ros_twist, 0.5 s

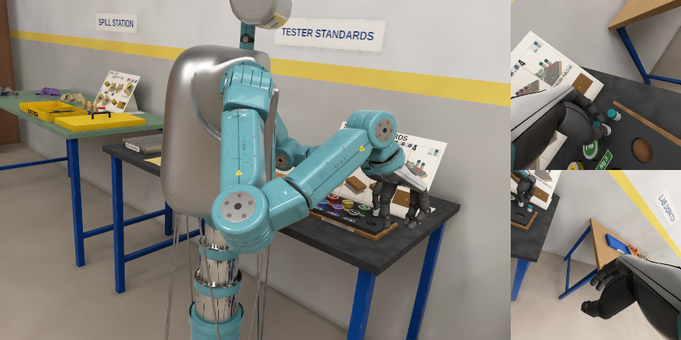R 363 -358 223, 0 0 -100, 98 20 0, 34, tips 15 23 125, 21 71 126, 4 72 125. L 514 117 69, -4 2 -100, -87 -48 3, 8, tips 15 -33 124, 21 -53 125, 4 -59 126. Base. Camera 15 -1093 548, 6 95 -30, 100 -4 8

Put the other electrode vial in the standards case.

right_twist: {linear: {x: 0.000, y: 0.000, z: 0.000}, angular: {x: 0.00, y: 0.00, z: 0.00}}
right_gripper: {position: 0.034}
right_thumb: {thumb_x: 0.000, thumb_y: 0.000, thumb_z: 0.000}
right_index: {index_x: 0.000, index_y: 0.000, index_z: 0.000}
right_middle: {middle_x: 0.000, middle_y: 0.000, middle_z: 0.000}
left_twist: {linear: {x: 0.000, y: 0.001, z: -0.005}, angular: {x: 0.07, y: -0.06, z: 0.00}}
left_gripper: {position: 0.000}
left_thumb: {thumb_x: 0.000, thumb_y: 0.000, thumb_z: 0.000}
left_index: {index_x: 0.000, index_y: 0.000, index_z: 0.000}
left_middle: {middle_x: 0.000, middle_y: 0.000, middle_z: 0.000}
cmd_vel: {linear: {x: 0.000, y: 0.000}, angular: {z: 0.000}}
